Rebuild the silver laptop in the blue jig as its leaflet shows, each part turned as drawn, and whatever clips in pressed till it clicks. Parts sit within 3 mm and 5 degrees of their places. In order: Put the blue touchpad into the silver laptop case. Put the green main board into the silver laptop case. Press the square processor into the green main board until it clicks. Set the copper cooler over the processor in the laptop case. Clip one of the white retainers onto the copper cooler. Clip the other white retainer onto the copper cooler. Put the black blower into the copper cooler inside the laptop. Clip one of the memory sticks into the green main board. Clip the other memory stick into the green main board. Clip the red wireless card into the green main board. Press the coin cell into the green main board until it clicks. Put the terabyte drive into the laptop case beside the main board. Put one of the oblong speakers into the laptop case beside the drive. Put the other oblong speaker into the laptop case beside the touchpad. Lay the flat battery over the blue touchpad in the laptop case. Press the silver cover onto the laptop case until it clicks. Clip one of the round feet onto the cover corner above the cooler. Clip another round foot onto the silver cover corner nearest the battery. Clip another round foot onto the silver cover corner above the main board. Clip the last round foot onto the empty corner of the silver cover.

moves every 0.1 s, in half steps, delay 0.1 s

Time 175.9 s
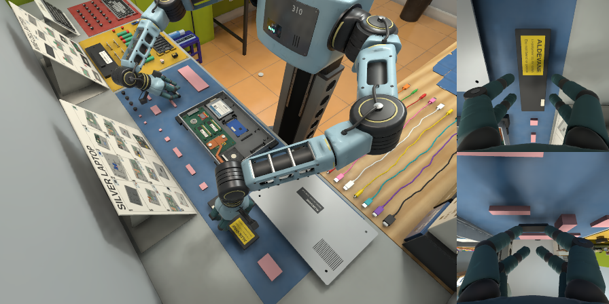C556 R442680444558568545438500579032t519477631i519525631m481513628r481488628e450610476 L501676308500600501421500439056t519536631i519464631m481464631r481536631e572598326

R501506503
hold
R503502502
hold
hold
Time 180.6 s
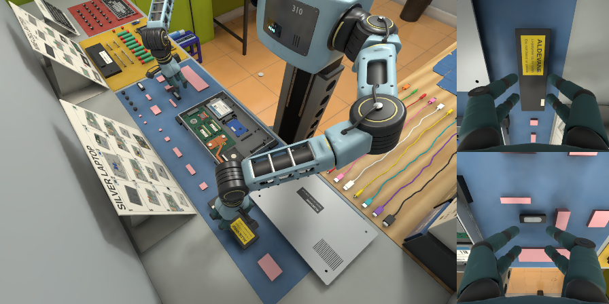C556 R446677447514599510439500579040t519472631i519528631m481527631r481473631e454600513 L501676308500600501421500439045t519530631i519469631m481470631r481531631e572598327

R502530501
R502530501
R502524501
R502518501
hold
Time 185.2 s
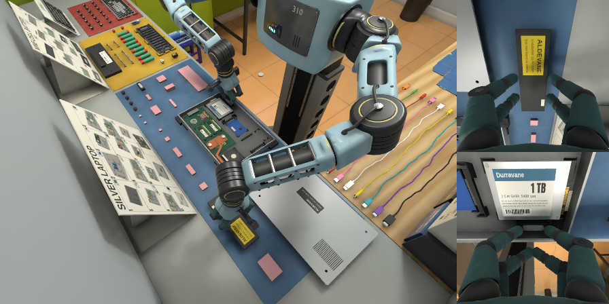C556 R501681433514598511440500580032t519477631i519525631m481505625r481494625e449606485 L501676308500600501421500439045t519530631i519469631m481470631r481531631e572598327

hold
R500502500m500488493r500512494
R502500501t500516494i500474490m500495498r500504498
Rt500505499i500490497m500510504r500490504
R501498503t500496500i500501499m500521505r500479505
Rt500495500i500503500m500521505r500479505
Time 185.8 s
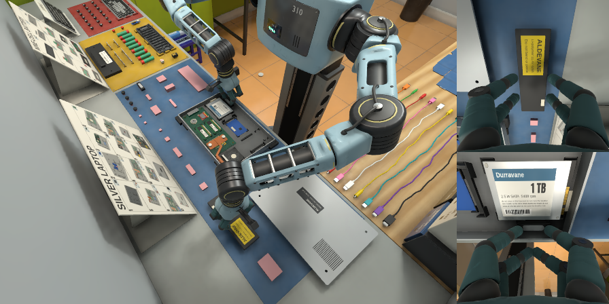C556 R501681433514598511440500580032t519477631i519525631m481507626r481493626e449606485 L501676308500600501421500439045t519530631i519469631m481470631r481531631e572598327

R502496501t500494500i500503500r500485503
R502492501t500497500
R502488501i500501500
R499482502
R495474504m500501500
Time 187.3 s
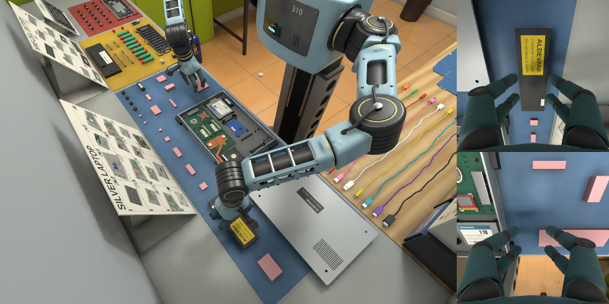C556 R462672444511599508440500580040t519472631i519528631m481528631r481473631e454598514 L501676308500600501421500439045t519530631i519469631m481470631r481531631e572598327

R350498547498498506500
R348500546498498506500
R348500546498498506500
R353500545498500506500
R371504539498500506500
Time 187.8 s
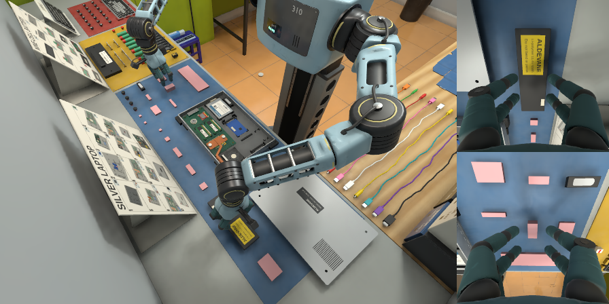C556 R428672454510599507439501579040t519472631i519528631m481528631r481473631e456598517 L501676308500600500421500439045t519530631i519469631m481470631r481531631e572598327

R396508534e484500466
R432510521500498504500
R462510511
hold
hold
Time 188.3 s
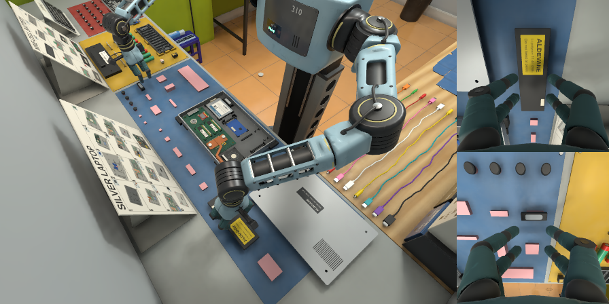C556 R407674461508600505439501579040t519472631i519528631m481528631r481473631e454599512 L500676308500600500421500439045t519530631i519469631m481470631r481531631e572598327

hold
hold
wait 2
R501498498
hold
hold
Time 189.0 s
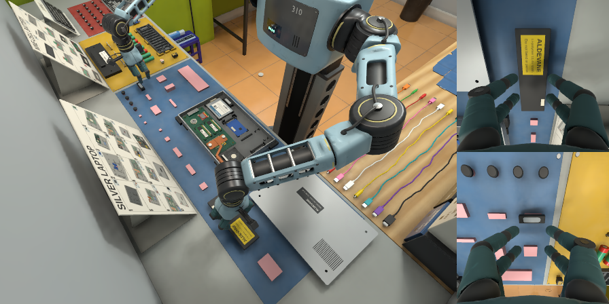C556 R406674460507600506438500579040t519472631i519528631m481528631r481473631e453599512 L501676308500600500421500439045t519530631i519469631m481470631r481531631e572598327

hold
R503506499499502502500
R504514498499504502500
R504522498
R503526499
R502526501
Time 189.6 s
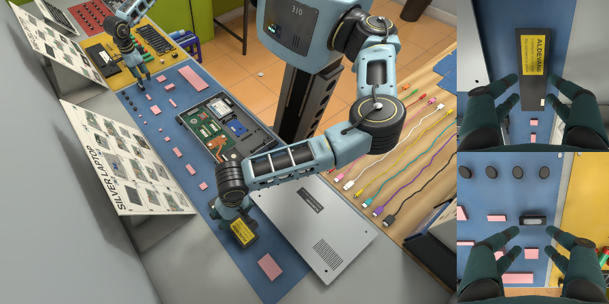C556 R406676460506600505440500580040t519472631i519528631m481528631r481473631e453599511 L501676308500600500421500439045t519530631i519469631m481470631r481531631e572598327

R502526501
R503522499
R503514499
R503508499
R502502501
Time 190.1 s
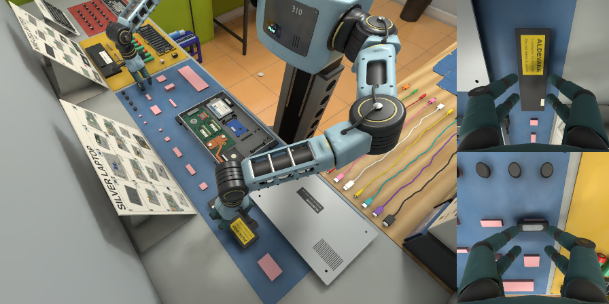C556 R406682460506600505440500580040t519472631i519528631m481528631r481473631e453601510 L501676308500600500421500439045t519530631i519469631m481470631r481531631e572598327

hold
hold
R502500501t500510500i500495500m500495500r500505500
R502502501
Rt500505500m500495500
Rt500499500i500499500m500495500r500505500
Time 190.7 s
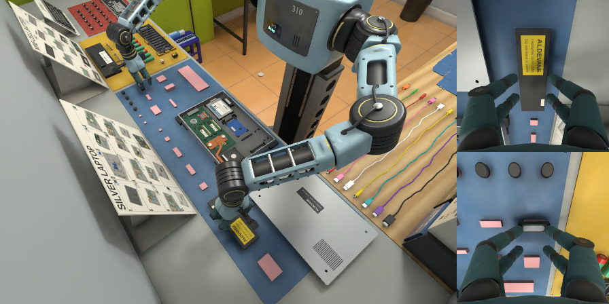C556 R406682460506600505440500580032t519478631i519526631m481524631r481476631e453601510 L501676308500600501421500439045t519530631i519469631m481470631r481531631e572598327

Rt500501500m500498500r500502500
Rt500509498i500487497m500489497r500511497
Rt500517494i500475491m500478491r500522491
Rt500523490i500466485m500471485r500529485
R502498501m500478488r500522488
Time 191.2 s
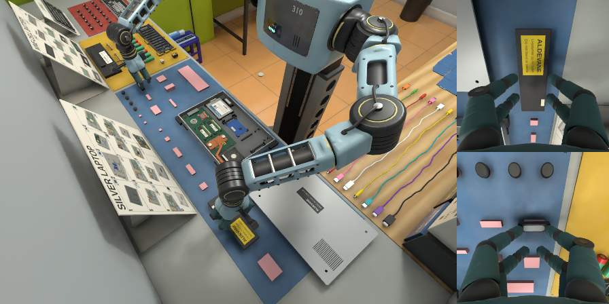C556 R406682460506600505440500580032t519478631i519526631m481509627r481491627e453601510 L501676308500600501421500439045t519530631i519469631m481470631r481531631e572598327

R502490501m500487493r500512493
R504472500m500488494
R511452498t500522491r500512494
R533442485
R557444470
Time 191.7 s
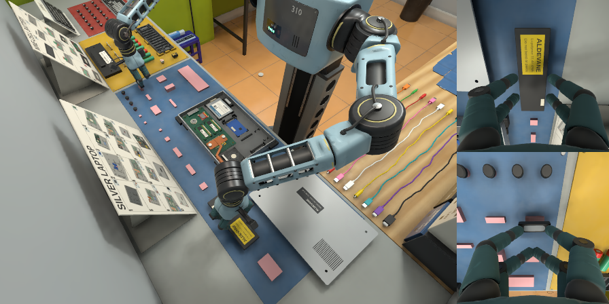C556 R407677459506600505440500580032t519478631i519527631m481506625r481494625e453600511 L500676308500600501421500439045t519530631i519469631m481470631r481531631e572598327

R590458451
R618476437
R636488427e495492492
R642496425e490492479
R645498421
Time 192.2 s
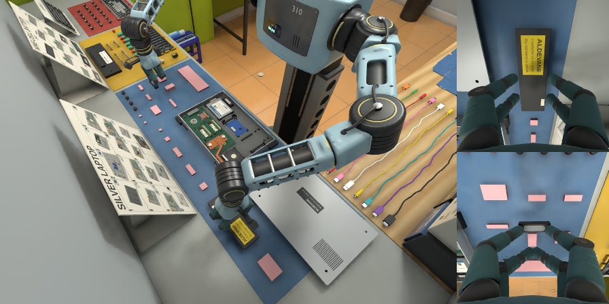C556 R429670447505600505440499580032t519478631i519527631m481506625r481495625e454598514 L501676308500600501421500439045t519530631i519469631m481470631r481531631e572598327

R645500424
R646500422
R646502422499502497500
R646502422e478502403
R645500424
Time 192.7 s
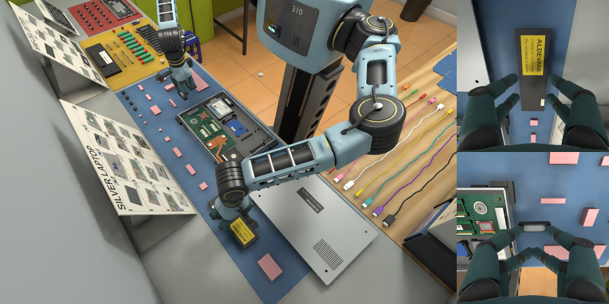C556 R460670430505600506440499580032t519478631i519527631m481506626r481495625e451598503 L501676308500600500421500439045t519530631i519469631m481470631r481531631e572598327

R645500424
R645500424
R646500422
R646500422
R646500422e540512355
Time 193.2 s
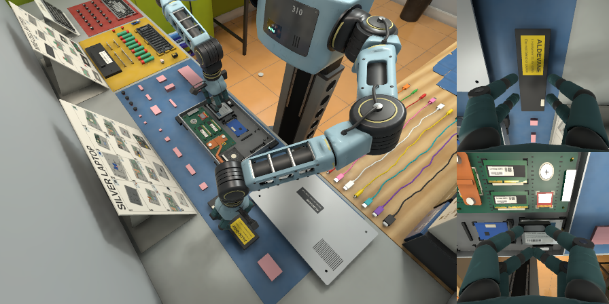C556 R491670413505600506440498580032t519478631i519527631m481506626r481495625e449599477 L501676308500600501421500439045t519530631i519469631m481470631r481531631e572598327

R645502424
R645506424
R641514426
R623528436
R600540450497502498500
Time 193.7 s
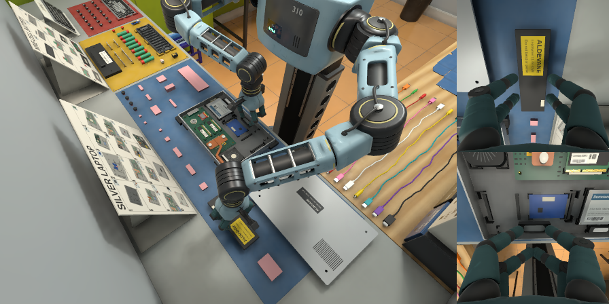C556 R522672396506600506440498580032t519478631i519527631m481506626r481495625e461603446 L501676308500600501421500439045t519530631i519469631m481470631r481531631e572598327

R564538470
R535528486
R514516497
hold
hold
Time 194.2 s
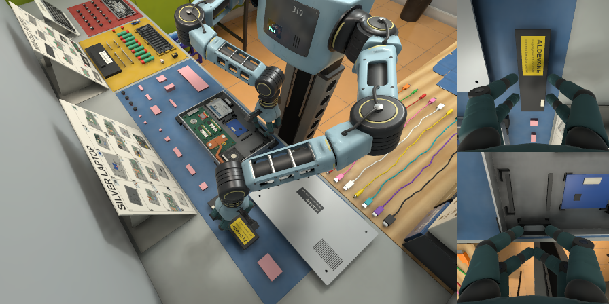C556 R532679391506600505441499581032t519478631i519527631m481506626r481495625e471608435 L501676308500600501421500439045t519530631i519469631m481470631r481531631e572598327

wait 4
R498500503
hold
hold
R501498503
hold
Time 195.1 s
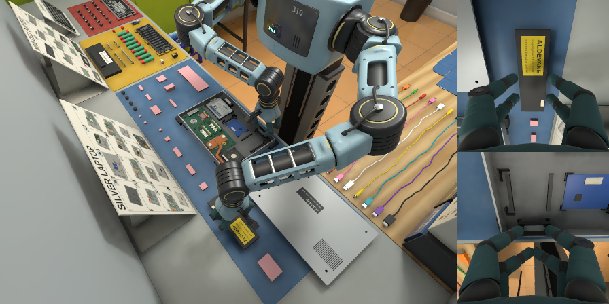C556 R532679390507600505441500581032t519478631i519527631m481506626r481495625e471608436 L501676308500600501421500439045t519530631i519469631m481470631r481531631e572598327

hold
R503502502
R503504502
R503508502
R501508503
R501508503
R501508503
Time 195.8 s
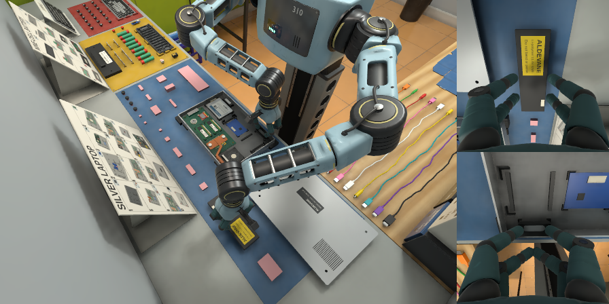C556 R533680390506600505441500581032t519478631i519527631m481506626r481495625e472608435 L501676308500600501421500439045t519530631i519469631m481470631r481531631e572598327

R501508503
R501506503
R501504503
hold
hold
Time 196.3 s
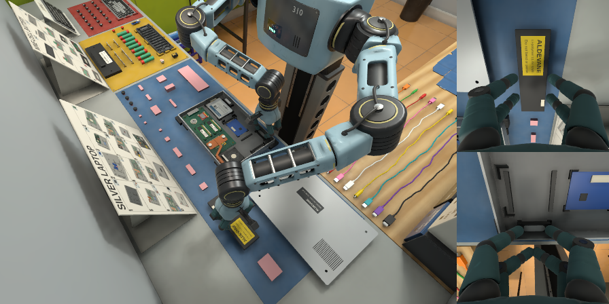C556 R533682390506600505441500581032t519478631i519527631m481506626r481495625e472609435 L501676308500600501421500439045t519530631i519469631m481470631r481531631e572598327

R501500503501500498500t500520492i500469487m500491495r500509495 L501504503
R501498503t500509497i500481494m500503501r500497501 L501512503499498502500
Rt500497500i500497499m500518505r500482505 L500518504
Rt500493500i500503499m500523505r500477505 L501522503
R501496503t500492500 L501522503
Ri500504500r500488502 L501522503
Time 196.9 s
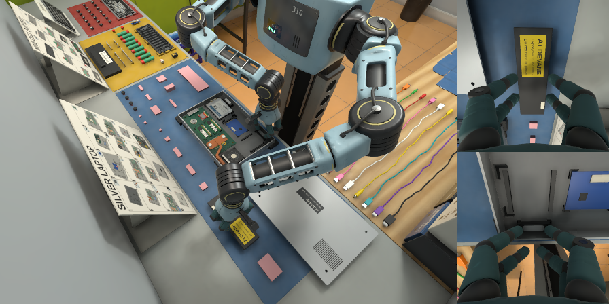C556 R533681391507600506441500581034t519476631i519526631m481518629r481483629e472609435 L501679308499600500421500438045t519530631i519469631m481470631r481531631e572599327

R501492503t500498501m500505501 L501518503
R501490503i500500501 L501514503
R498482503t500501500
R494476506
R478466512496500500500
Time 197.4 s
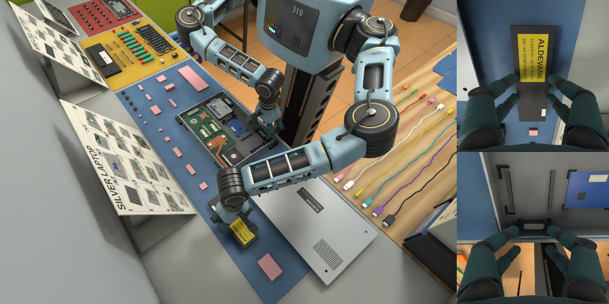C556 R533680391507600506441500581042t519471631i519529631m481529631r481471631e472608435 L501683308499600500421500439045t519530631i519469631m481470631r481531631e571601327

R457462523492500497500
R423470539487500494500
R394482551481500493500
R376490561478500491500 Lt500501500
R367494568477500492500 Lm500499500
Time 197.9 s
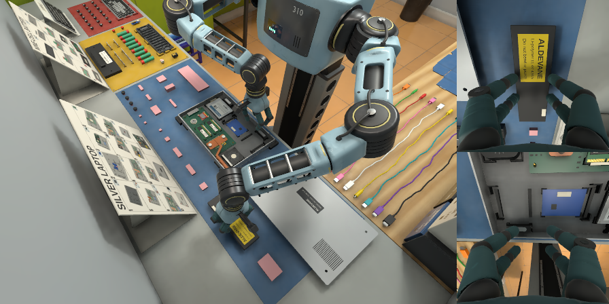C556 R521673396510599498441508580041t519471631i519529632m481529631r481471631e460604448 L501683308499600500421500439045t519530631i519470631m481470631r481531631e571601327

R365494568477500492500 Li500499500
R368496566477500492500
R385498558481500493500
R409502547484502495500
R440504531
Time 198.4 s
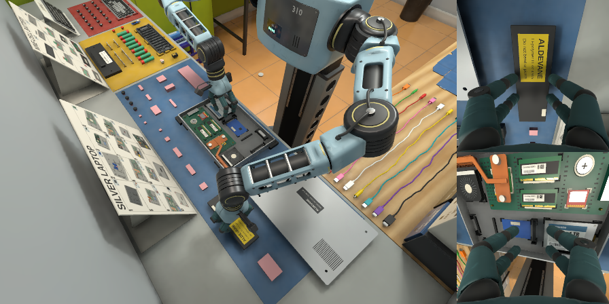C556 R492672409517596480442526577041t519471631i519529632m481529631r481471631e449603487 L501683308499600500421500439046t519531631i519469631m481469631r481531631e571601327

R468506517496502500500
hold
R496502502500500500500
R500500500
hold
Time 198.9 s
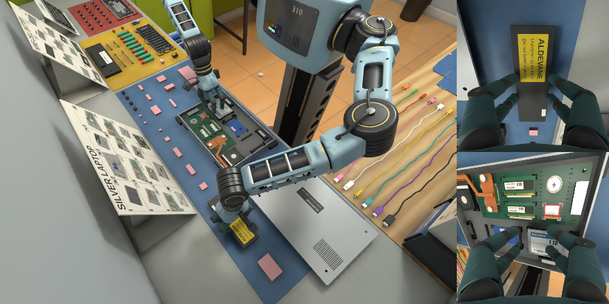C556 R484673413518595475443531576041t519471631i519529632m481529631r481471631e450603497 L501683308499600500421500439046t519531631i519469631m481469631r481531631e571601327

hold
R502500501
hold
hold
R503500499
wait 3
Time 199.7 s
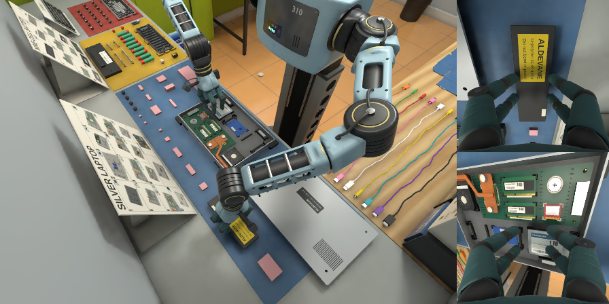C556 R484673413518595475443531577041t519471631i519529632m481529631r481471631e449603497 L501683308499600500421500439046t519531631i519469631m481469631r481531631e571601327

L502502501t500495500i500504500m500505500r500495500
Li500505500
Lt500495500r500495500
R502500501 Lt500495500i500505500m500505500r500495500
Lt500495500i500505500m500505500r500495500
Lt500499500i500505500m500501500r500499500
Lt500493498i500510497m500511497r500489497
Lt500481493i500528489m500529489r500472488
L502500501t500470486i500543477m500543477r500457476
L502492504t500467485i500546474m500546474r500454473
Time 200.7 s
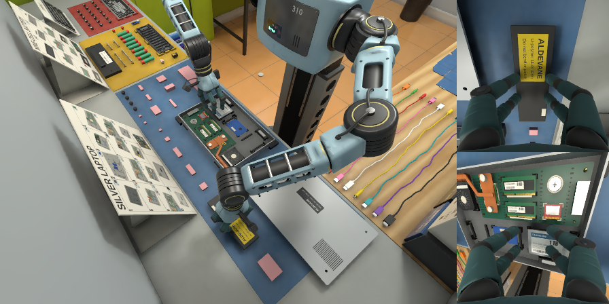C556 R485673413518595475443531577041t519471631i519529632m481529631r481471631e449603497 L500682308499600500421500439037t519526631i519473631m481473631r481526631e571601327

L504472517
L507452538m500547473
L511442576
L517442612e525460494
L520458640500502500500
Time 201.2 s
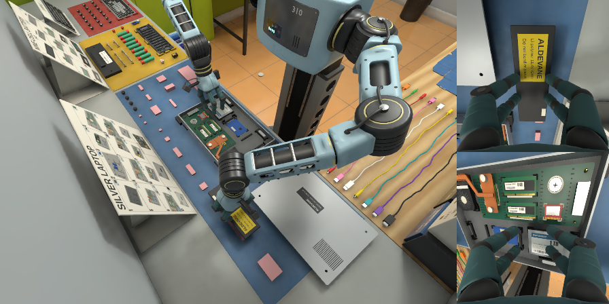C556 R485673413518595476443531577041t519471631i519529632m481529631r481471631e449603497 L502675316499600500421499438037t519526631i519473631m481473631r481526631e574598326

L523474654
L524488660501502498500
L523494661
L524498664
L524498664
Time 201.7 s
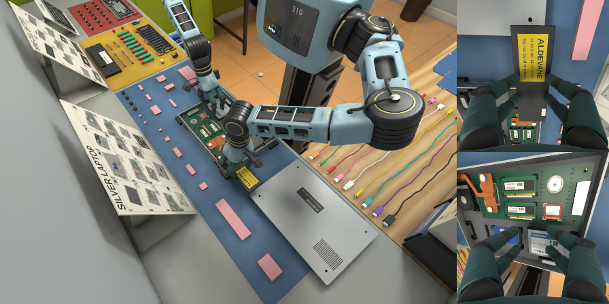C556 R485673413518595476443531577041t519471631i519529632m481529631r481471631e449603497 L506671350499600499421499439037t519526631i519473631m481473631r481526631e576593326

L524500664503502499500
L523504659e424504527
Re499494497 L521518639e423508532
L517530615
L514530575
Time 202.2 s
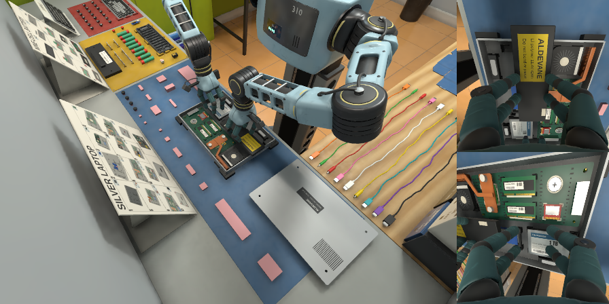C556 R484673413518595475443531577041t519471631i519529632m481529631r481471631e449603496 L510673383499600499420499440037t519526631i519473631m481473631r481526631e562593330

L509524541
L504512517
L503506507500502500500
L502500501500502500500
L502498501
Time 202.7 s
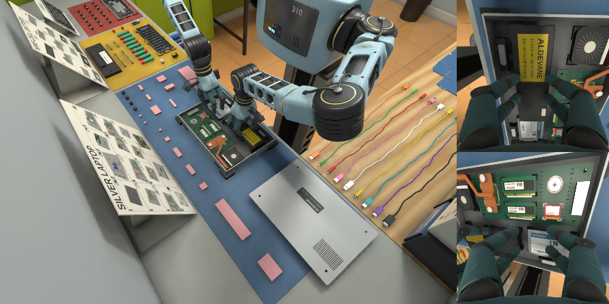C556 R484673413518595475443531577041t519471631i519529632m481529631r481471631e449602496 L512677390500600500420500440037t519526631i519473631m481473631r481526631e555596334

hold
L502498501
L503502499
L504506498
L504508498
L503508499
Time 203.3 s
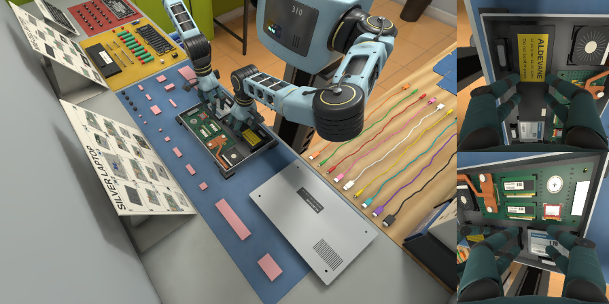C556 R484673413518595475443531577041t519471631i519529632m481529631r481471631e449602496 L512678390500600500420500441037t519526631i519473631m481473631r481526631e555596333

L502508501
L502508501
L502508501
L502508501
hold
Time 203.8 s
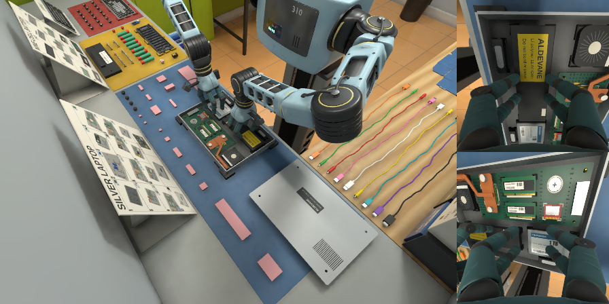C556 R484673413518595475443531577041t519471631i519529632m481529631r481471631e449602496 L512680390500600500420500440037t519526631i519473631m481473631r481526631e555597334

hold
L502500504500500500500t500468485m500546474
L502498504t500475490i500537483m500537483r500463483
Lt500491497i500516495m500516495r500484495
Lt500502500i500500499m500500499r500501500
L500496504t500504500i500498500m500498500r500504500
L501494503i500497500m500497500
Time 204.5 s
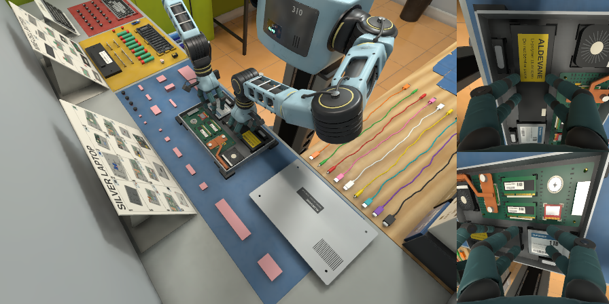C556 R485673413518595475443531577041t519471631i519529632m481529631r481471631e449602496 L512681390500600500420500440038t519527631i519473631m481473631r481527631e555598334

L502492501
L503490499t500501500r500501500
L503482499
L506474494500502500500
R503494499 L518466476502510501500
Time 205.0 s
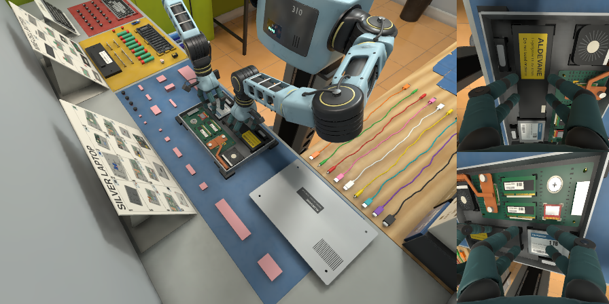C556 R484673413518595475443531577041t519471631i519529632m481529631r481471631e449602496 L512678390500600500420500441044t519530631i519470631m481470631r481530631e555597333

R509488494 L533464452503520502500
R524488473 L554474418505534503500
R543490447 L573486392506544506500e652482454
R565494416 L584494375506550509500
R580496392 L589498367506554509500
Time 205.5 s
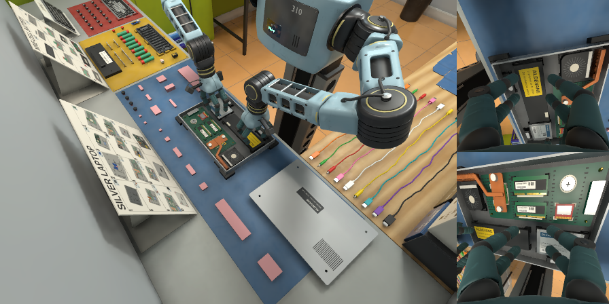C556 R489672407518595476443531577041t519471631i519529632m481529631r481471631e449602491 L521672375497600504409499459044t519530631i519470631m481470631r481530631e574593326

R593498379 L590498365505556510500
R598498375 L590498365505556510500
R599498373 L591498368502556511500
R599498373e572512356 L591498368502556511500
R597498372e586510365 L590498365502556511500
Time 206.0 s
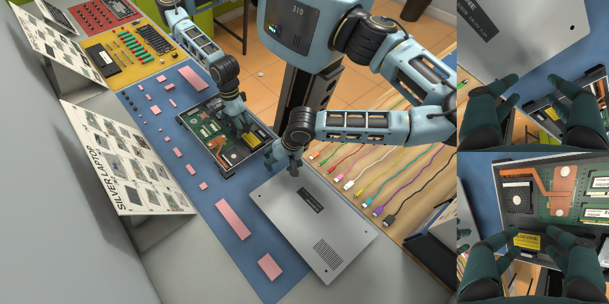C556 R509671380518596477443530577041t519471631i519529632m481529631r481471631e455605459 L540672346491599511400491500044t519530631i519470631m481470631r481530631e615596329

R594500377e592506381 L590498365501556513500
R584502390e594512401 L590498365500556514500
R570506412 L590498365500556514500
R546508442 L587496366499554516500
R524508470 L587496366499554516500
